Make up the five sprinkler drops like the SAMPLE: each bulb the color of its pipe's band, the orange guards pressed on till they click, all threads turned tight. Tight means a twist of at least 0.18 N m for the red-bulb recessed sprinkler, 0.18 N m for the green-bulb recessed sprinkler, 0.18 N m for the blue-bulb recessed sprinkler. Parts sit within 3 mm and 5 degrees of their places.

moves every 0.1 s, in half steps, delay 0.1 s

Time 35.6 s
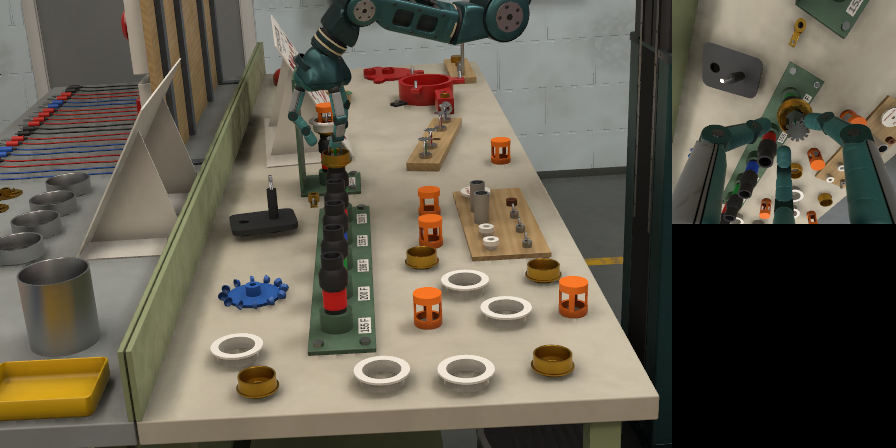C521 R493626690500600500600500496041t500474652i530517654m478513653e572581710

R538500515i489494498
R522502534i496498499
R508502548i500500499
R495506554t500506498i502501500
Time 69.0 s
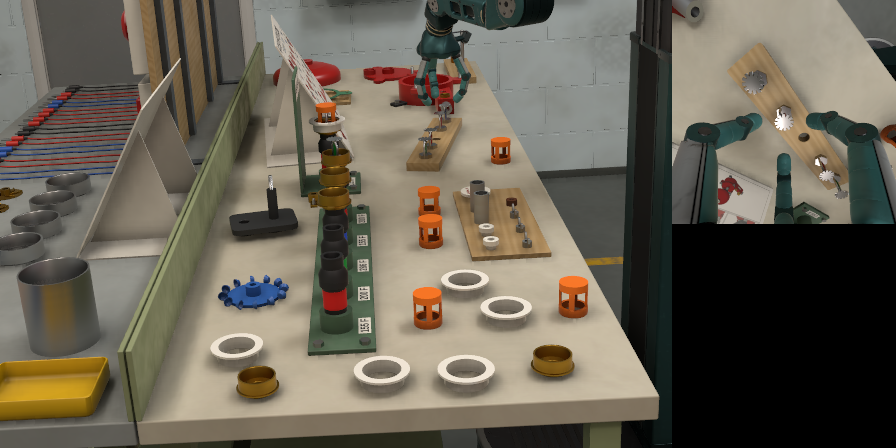C521 R552644825500600500519500402060t500462652i533519652m467519652e588582750

R498544500t500511500i490494500m510494500
R500538502t500501500i498499500m502499500
R500522500t500506498i491495497m509495497
Rt500502500i497498500m503498500
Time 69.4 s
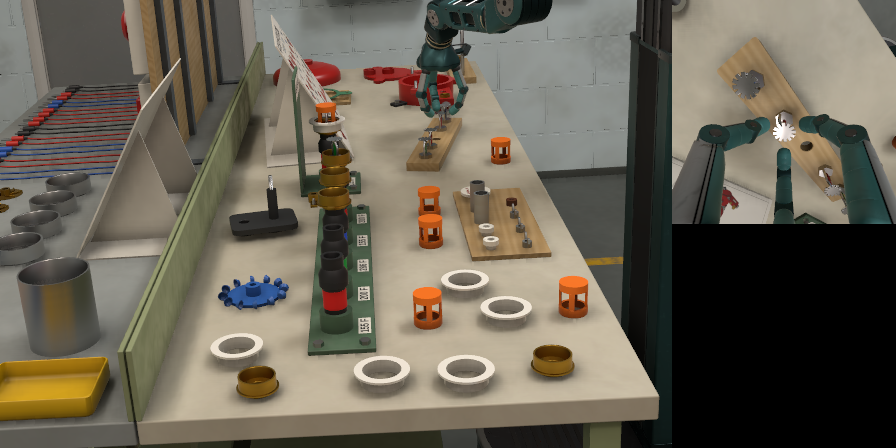C521 R552653825500600500519500402042t500471652i525515652m474515652e587581751

R500500498t500506498i494496498m506496498
Rt500499502i502501502m498501502
Rt500501500i499500500m501500500
Rt500499501i501501501m499501501
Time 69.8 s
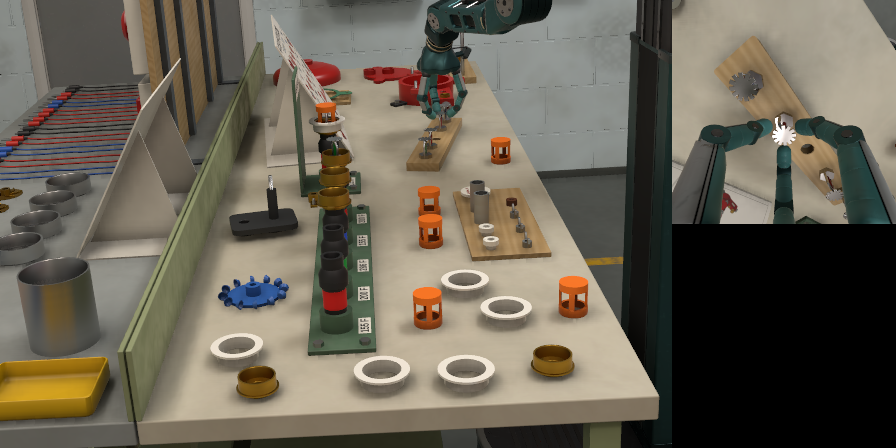C521 R552653825500600500519500402033t500475652i522512652m478513652e587581751

Rt500504501i497498501m503498501
Rt500504501
Rt500505500i497498500m503498500
Rt500505500i495497500m505497500
Rt500504498i496498498m504498498
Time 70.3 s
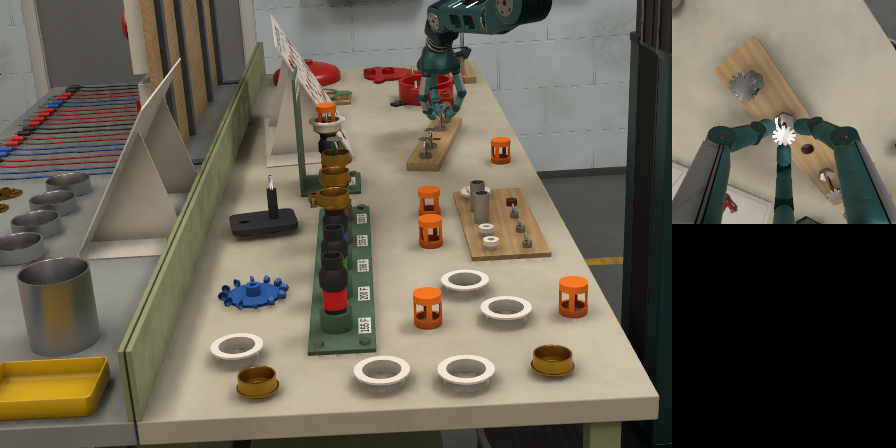C521 R552653825500600500519500402027t500479653i519511653m481511653e587581751

Ri495497498m504498498
Rt500504498m504498498
R500496500
R500492500
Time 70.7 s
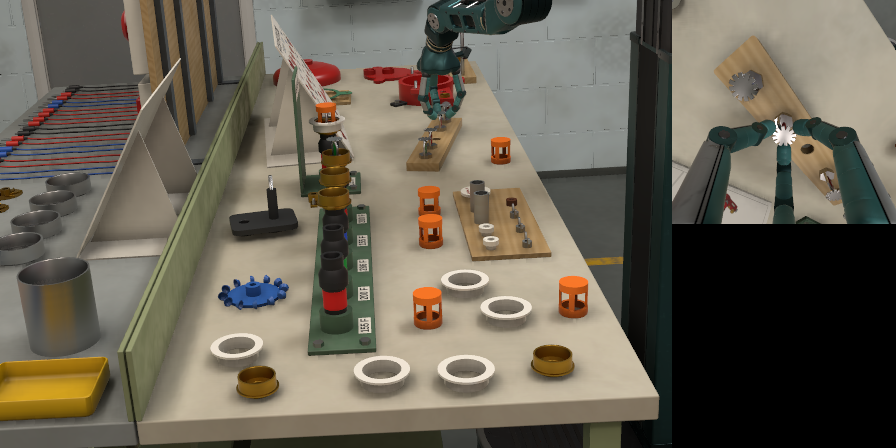C521 R552653825500600500519500402024t500480652i518510652m482510652e587581751

R500486500i495497498
R500480500m505497498
R500470500
R500460500t500504498i495497497
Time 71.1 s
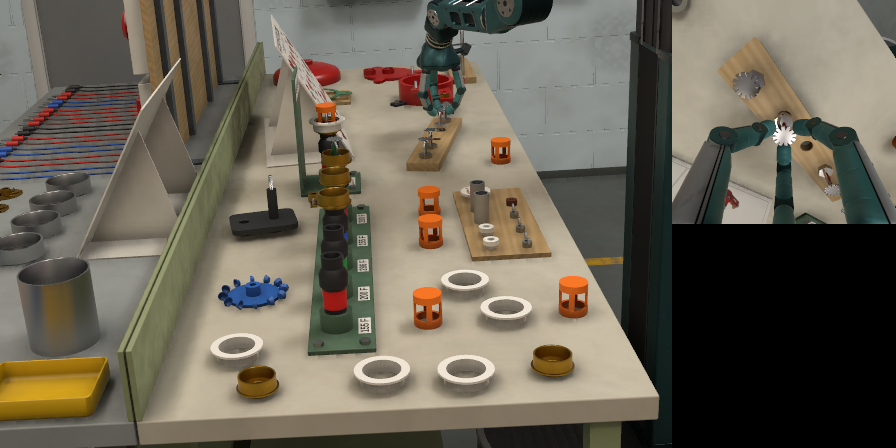C521 R552650825500600500519500402024t500480652i518510652m482510652e588582750

R497452491500498500500t500505498i494496497m505497497
R493446481500494500500m506497497
R483440456500486500500
R475436433500478498500
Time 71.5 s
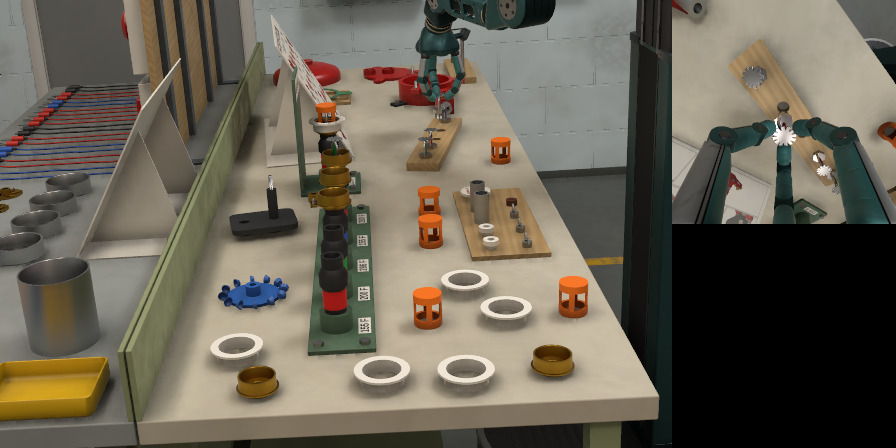C521 R552641823500600500520500402024t500480652i518510652m482510652e589583748

R470442416498474498500
R465448409498472500500
R464456404498472500500
R464462402498470500500
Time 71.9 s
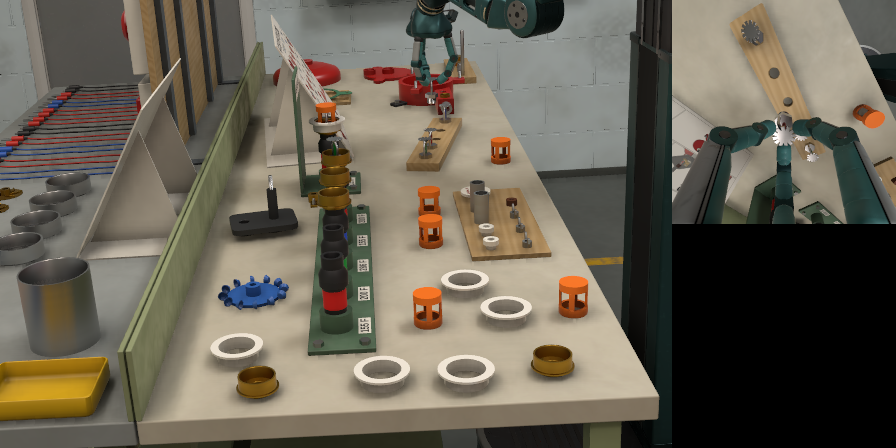C521 R545627804500600501539501408024t500480652i518510652m483510652e592586736

R462466402498470500500
R462468402498470500500
R463470400498470500500
R463474398498468500500
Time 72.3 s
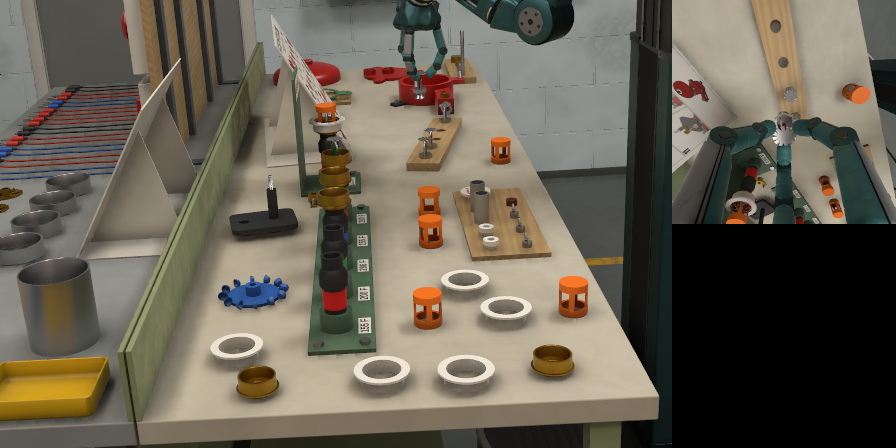C521 R537620784500600501559501419024t500480652i518510652m483510652e595588729

R463476400498468500500
R461478400498468500500
R461480400498470502500
R461482398498470502500
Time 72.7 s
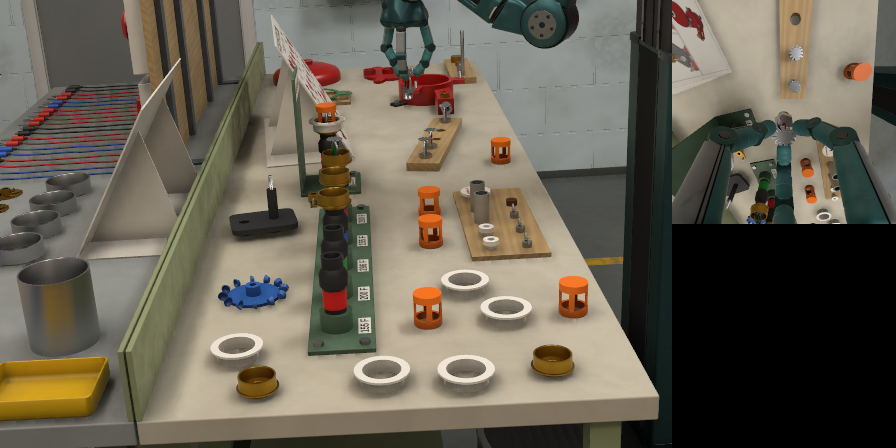C521 R529615762500600501576501434024t500480652i518510652m483510652e595588725

R461482398498468500500
R461482398498468500500
R459484397498468500500
R459488397498468500500
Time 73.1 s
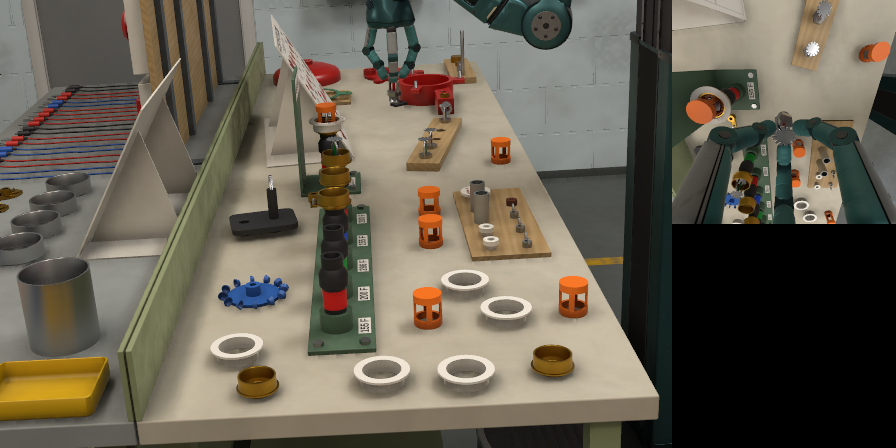C521 R522611744500600501587500451024t500480652i518510652m483510652e593588724

R461488398498470500500
R461488398498470500500
R461490396498468500500
R461492396498468502500
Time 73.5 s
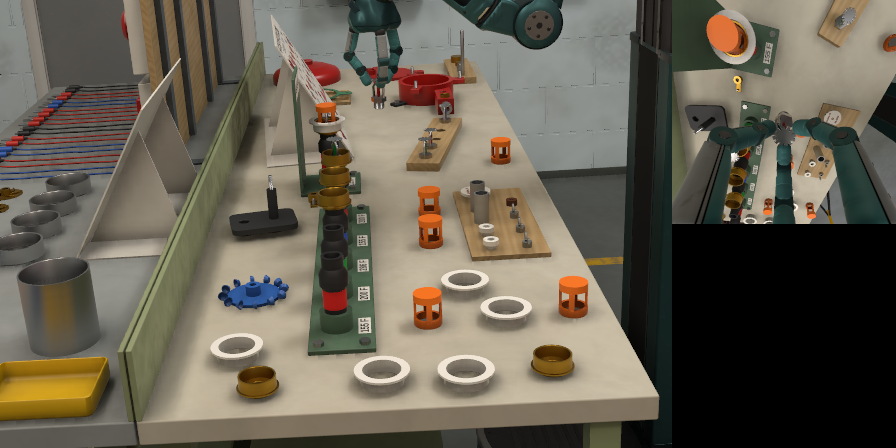C521 R513608719501600501597500475024t500480652i518510652m483510652e584586719

R461494398498468502500
R461496398498468500500
R463498398498468500500
R463500398498470502500
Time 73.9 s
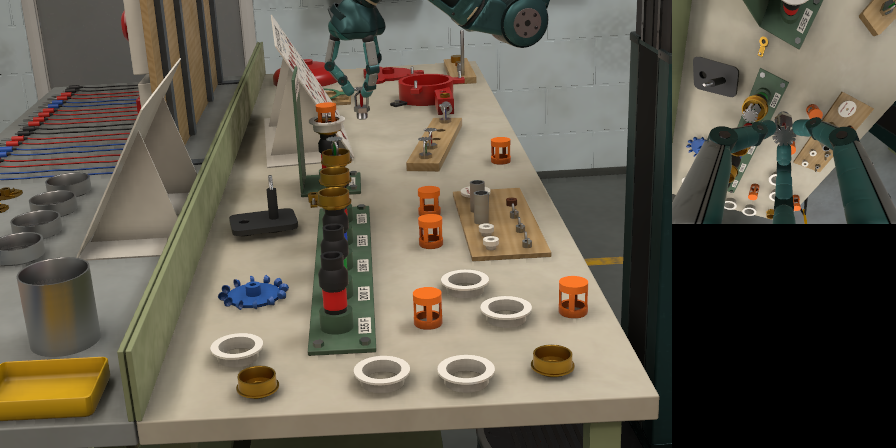C521 R505608697501600501600499498024t500480652i518510652m483510652e575583712

R461506398498470502500
R463512400498468500500
R467518411498472500500
R473524424498478502500
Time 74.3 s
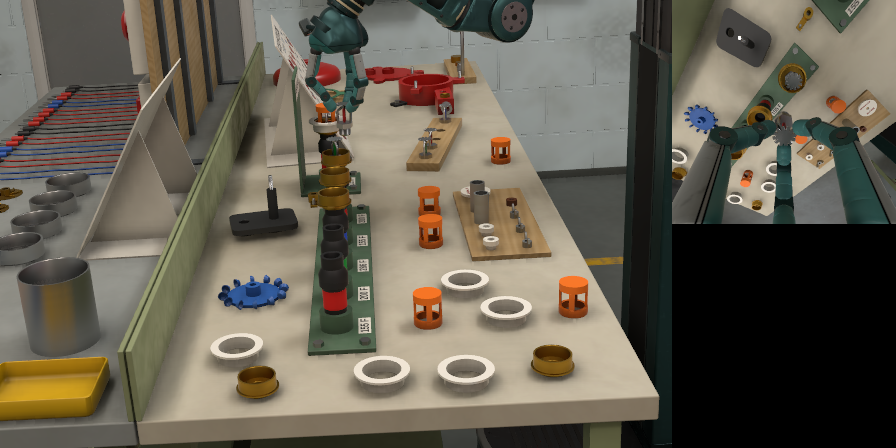C521 R497609676501600501598499521024t500480652i518510652m483510652e567578704

R482524452498484502500
R492522476
R497516493500498502500
R498510498
